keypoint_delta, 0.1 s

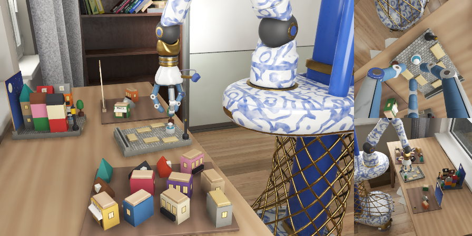R -28 351 959, 0 100 0, -74 0 -67, 35, tips 0 -25 146, 22 13 147, -23 13 147. Base. Camera 447, 0 37 93, 100 1 0

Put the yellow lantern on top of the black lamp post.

R489487545483500486519501516t500507497i491495496m509495496 B500500500
